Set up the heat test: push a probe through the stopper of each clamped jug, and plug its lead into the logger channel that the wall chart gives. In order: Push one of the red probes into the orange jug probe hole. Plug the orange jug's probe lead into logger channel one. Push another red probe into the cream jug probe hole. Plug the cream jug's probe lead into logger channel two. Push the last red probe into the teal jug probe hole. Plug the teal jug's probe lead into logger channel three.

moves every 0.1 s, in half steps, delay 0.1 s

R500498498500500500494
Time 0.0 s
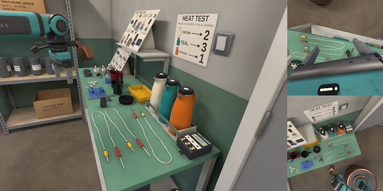C525 R411566421500600500423500563110

R506502501500504500500
R517506506500512502488
R535516512501524504500
R554524521501536508488
R566530524501544508500
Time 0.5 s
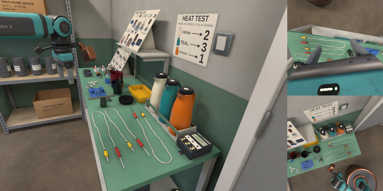C525 R414568423499600500428499569083

R573534527501548510490
R575534529503548510500
R575534529503550508491
R575534529503550508500
R575534529501550508492
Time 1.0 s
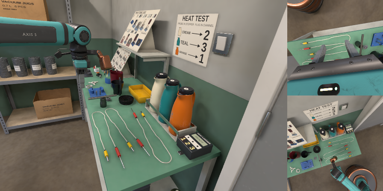C525 R430576429491600503457493590062

R577534530501550510500
R577534532501550510493
R577536530501550510500
R577534532503550508494
R577534532503550508500
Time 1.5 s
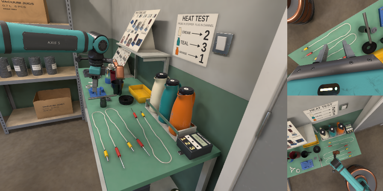C525 R444582434487599507488491599041

R577534532503550508495
R577534530501550510500
R577534532501550510497
R577534532501550510500
R577534532501550508500
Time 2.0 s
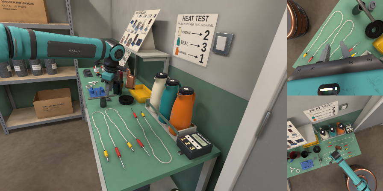C525 R461590441483598514526491596033

R577534532503550508500
R577536532503550508497
R579534532503550508500
R577534532501550510500
R579534532501550510500
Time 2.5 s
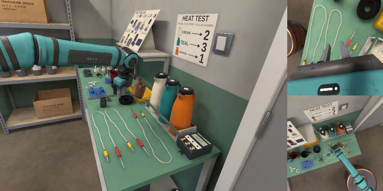C525 R477598448483596521558492581030

R577534532501550510500
R572540533503550508500
R569546531503550508500
R557558529503550508500
R545572530501550508500
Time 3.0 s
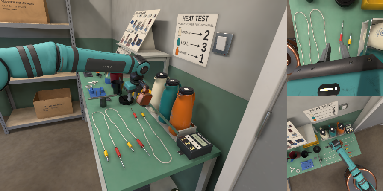C525 R490605453485595527580496559030

R527578526501544508500
R514572520501534506500
R505554511501522504500
hold
R498510502500506500500
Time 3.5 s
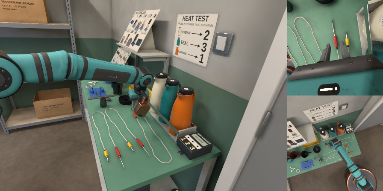C525 R495619457487594531593500537030

hold
hold
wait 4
R496494500
hold
hold
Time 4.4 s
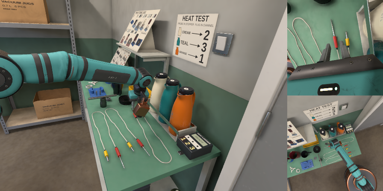C525 R495620458488594531593500536030

hold
R498500500
R496516503
R493536507
R491560511500502500500
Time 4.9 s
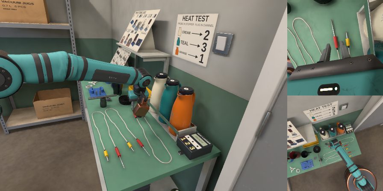C525 R495622458488594532593500536030

R490574513
R493572509
R496562503
R498538500
hold
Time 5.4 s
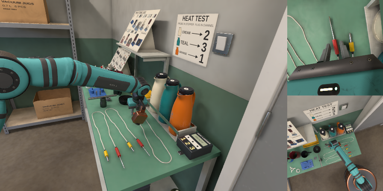C525 R494634460488594532594500535030

hold
R498498500500500500470
hold
hold
hold
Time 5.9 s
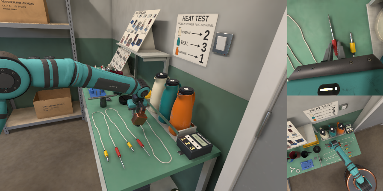C525 R493636460488594532594500535014

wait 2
R500480498499498496500
R502458496495494491500
R507426493492488483500
R514406488487482476500
R520398482484478470500
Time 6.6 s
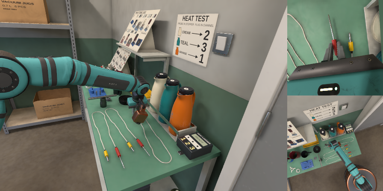C525 R494631460491595529593498538014

R527400477482476466500
R531408474480476465500
R536414472480476463500
R538420470480476463500
R538422468480474463500
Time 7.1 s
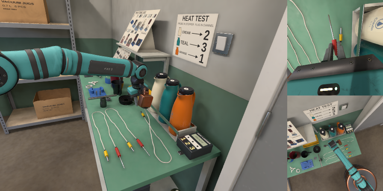C525 R500611455510598516582483555014

R538420468480474463500
R538420468480474463500
R538420470480476463500
R538422470480476463500
R538422472480476463500
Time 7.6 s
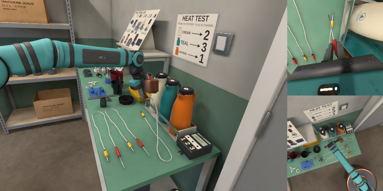C525 R507597449529595507567474570014

R538420472480474463500
R538420472480474463500
R535424474482476466500
R531434478485480472500
R522448483489484476500
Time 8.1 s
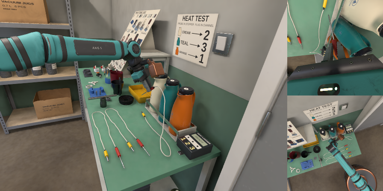C525 R516581443552585501545471584014

R514466488
hold
hold
hold
hold
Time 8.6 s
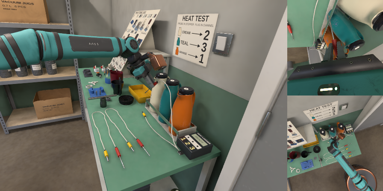C525 R518576441559581501538471588014

hold
hold
hold
hold
hold
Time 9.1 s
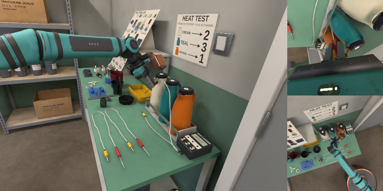C525 R518576441559581501538471588014

hold
R500494498498500498500
R505484495497496494500
R509472491493492489500
R518454484490486481500
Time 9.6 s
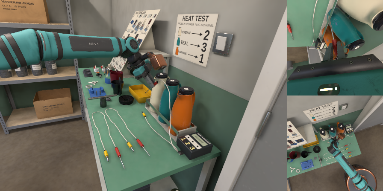C525 R519575441560580501537472589014

R525440479485480474500
R531428478484478468500
R533422476482476466500
R535418476482476466500
R535420474482474464500
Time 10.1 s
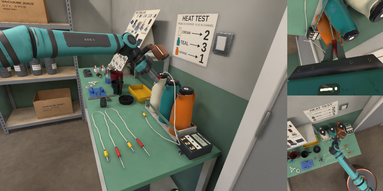C525 R524563437573568502519476595014

R539422475480474463500
R543424475480474463500
R555430477482476464500
R567442478482476466500
R583458480482476466500
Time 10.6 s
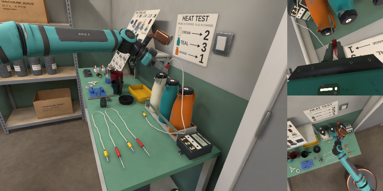C525 R534549432587550508498488599014

R595474483484478468500
R588488487487482474500
R572496491492488481500
R541496495495492489500
R519496496
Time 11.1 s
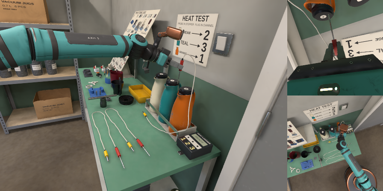C525 R549546430592536515485499599014

hold
hold
hold
hold
R513502492
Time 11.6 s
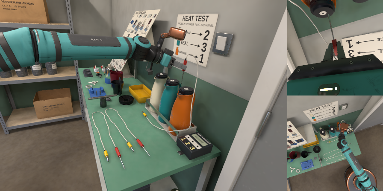C525 R552545429593534516483500599014

R526508485
R535514480
R533518480
R522520485
R511520491
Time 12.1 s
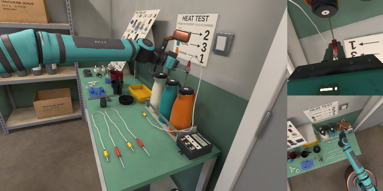C525 R557548426593534516483500599014

R502514498
R498506500
R498502500
hold
hold
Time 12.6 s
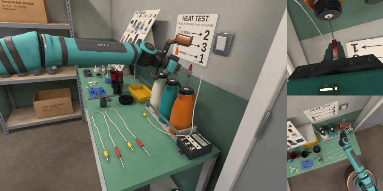C525 R558551426593534516483500599014

hold
hold
R498512500
R498532500
R498552500
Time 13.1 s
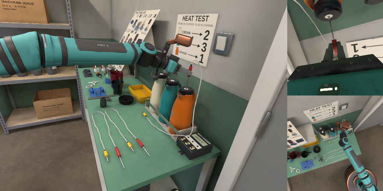C525 R558552426593534516483500599014

R498564500
R498564498
R500568500
R500562498
R500550500
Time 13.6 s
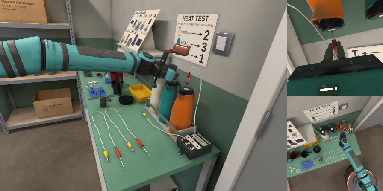C525 R558561426593532517483500598014

R500534498
hold
hold
hold
hold
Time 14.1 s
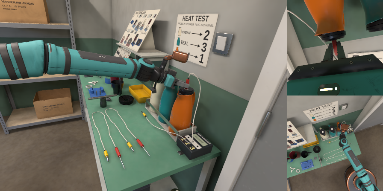C525 R558567426593533516483500599014

hold
R500502498
R500496498
hold
R500494498
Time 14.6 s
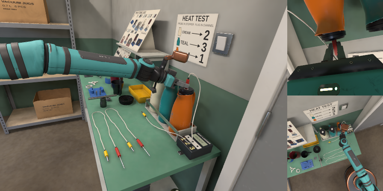C525 R558567426593533516483500599014

hold
hold
hold
R500494498500500500512
hold
hold
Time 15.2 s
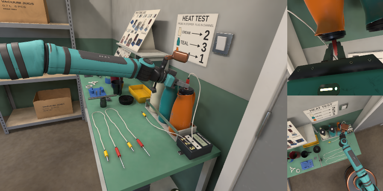C525 R558567426593533516483500599017

hold
hold
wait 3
R496496501
hold
hold
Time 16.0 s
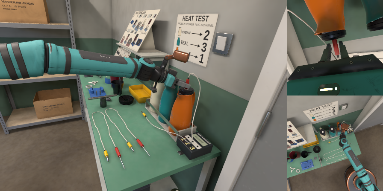C525 R558567426593533516483500599026

hold
hold
R476492495
R455488490502502502500
R423484486507510511500
R405486484513516522503
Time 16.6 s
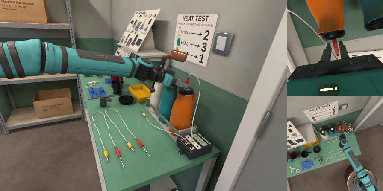C525 R553566425593535515484499599026

R402502490516524530500
R410518497520526535500
R421534506522528537500
R428542511521528539505
R434544516521528539500
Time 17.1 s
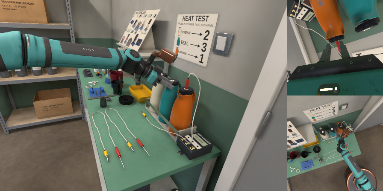C525 R536570425585552506503483599034

R436546516521528539500
R440548517521528539500
R441548519521528539503
R443546521521530539500
R445546523521530539500
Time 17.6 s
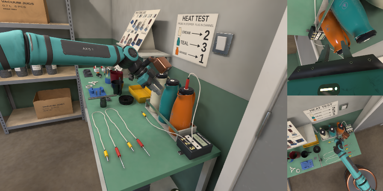C525 R526578428571570501525473593037

R447546524522528537500
R448546526522528537500
R452544526522528537500
R454544529521528539503
R456544531521528539500
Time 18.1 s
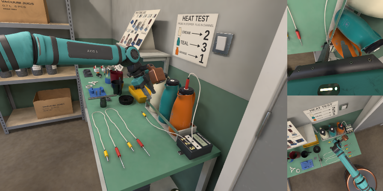C525 R516588433552586501550469581037

R458544531521528539500
R462542534521528539500
R463542536522528537500
R467542538524528537500
R469542539524528537500
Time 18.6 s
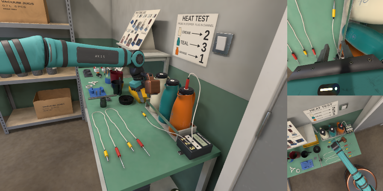C525 R508598441527596508574474562040

R471540539523528539500
R475542541521528539500
R482546544521528539500
R490554547522528537500
R506570549522528537500
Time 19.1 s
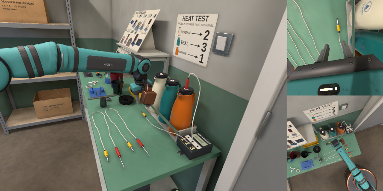C525 R504607450504598521589487543040

R518580553522526533500
R525578545517520528500
R526564535514514520500
R518538520
hold
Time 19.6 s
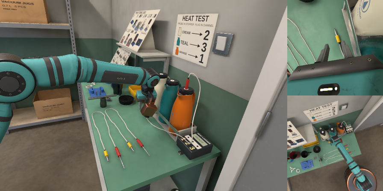C525 R508622458491594532596499529040

R500504502502502502500
hold
R498498500
hold
hold
hold
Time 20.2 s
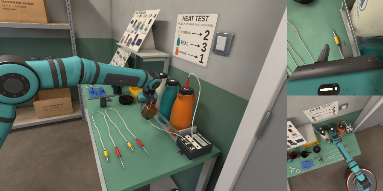C525 R508622458490594533596500529040

R498498500
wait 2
R498512504500502500500
R497530508500504500500
R499550512500506500500
R499560512500508500500
R497558510
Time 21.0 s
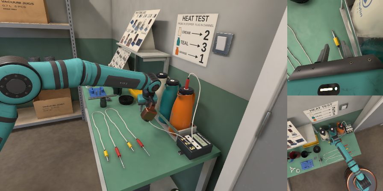C525 R509628460491594533596500527040

R497550506
R498532502
R498514500
hold
R498498500500500498460
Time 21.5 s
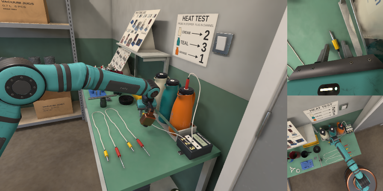C525 R509636461491594533597501524040

R498498500
hold
hold
hold
hold
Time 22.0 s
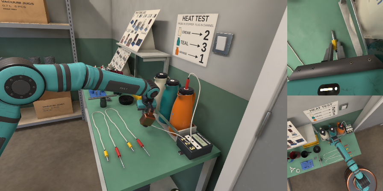C525 R508636461492594533597500524014

hold
R493480495499496496500
R487460492499492492500
R478440485505482489500
R474430481516474486500
R475432475522468485500
R478436469527464481500
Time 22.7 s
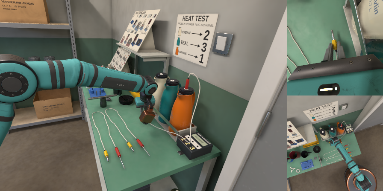C525 R506628458494593536594493534014

R478446465528464481500
R481454461529464479500
R483462456529464477500
R486468454527466475500
R488470452526468473500
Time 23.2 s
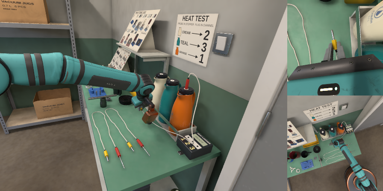C525 R502618451496585552580472553014

R490470452526470469500
R494472453524470467500
R496472453524472465500
R500474454523474463500
R501474456521476460500
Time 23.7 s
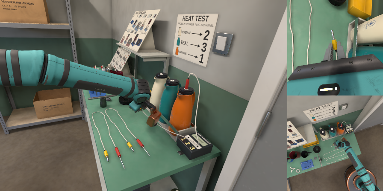C525 R501614443500577564562449560014

R507474457519478458500
R509474457517480458500
R511476457516482456500
R513476457516484456500
R517476462514486453500
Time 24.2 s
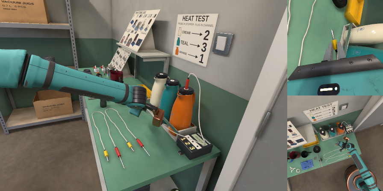C525 R502609434510565575531426560014

R521480462512486453500
R523478463508488451500
R525480463506490450500
R529480463504492450500
R533482464502492450500
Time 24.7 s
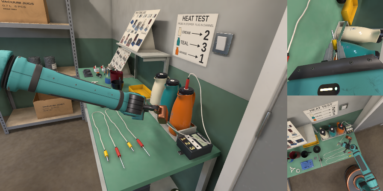C525 R507605426523555580500418557014

R534482466500494450500
R536482468496496449500
R540482469494498449500
R544484469492498449500
R548484470490498450500
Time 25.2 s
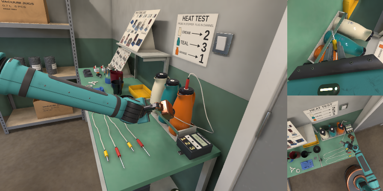C525 R513602420536547581473423557014

R550486472488498450500
R552486472486500452500
R554488472484502452500
R558488473482502451500
R560490473480502453500
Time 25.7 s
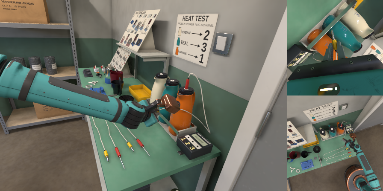C525 R524600414550539577449441563014

R566492474477504455500
R570496474475504457500
R578504473473506458500
R586514470471506460500
R595524467470506464500
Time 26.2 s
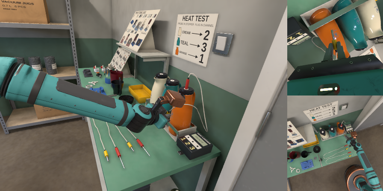C525 R537599409562534570436470571014

R599532468470506468500
R586534472475506477500
R567528480482506484500
R540516487
hold
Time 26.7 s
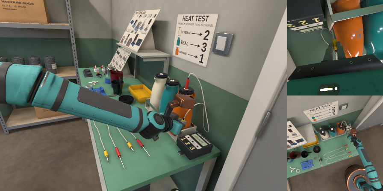C525 R556606403572534561436498577014

hold
R500498498
hold
hold
R507504495
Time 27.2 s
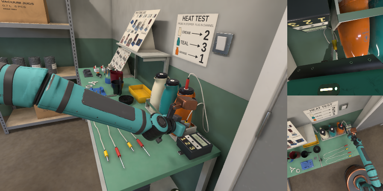C525 R558607402573534560437500577014

R517510490
R526518485
R530522484
R524522487
R515520492
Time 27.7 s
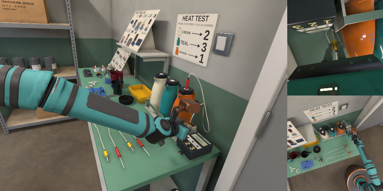C525 R562610400573534560436499577014

R506518497
R500516498
R498512500
hold
R500504500498500500500
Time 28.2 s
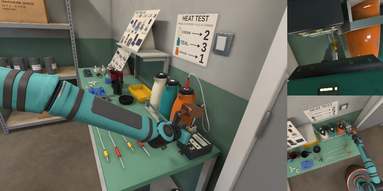C525 R563613399573533560436499577014

hold
hold
hold
R498506500
R498518500
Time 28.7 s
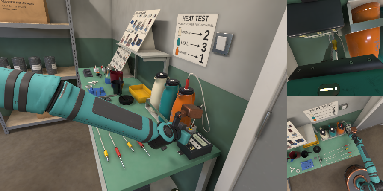C525 R564615399572534560436500577014

R498528500
R498532500
R498534498
R498534498
hold
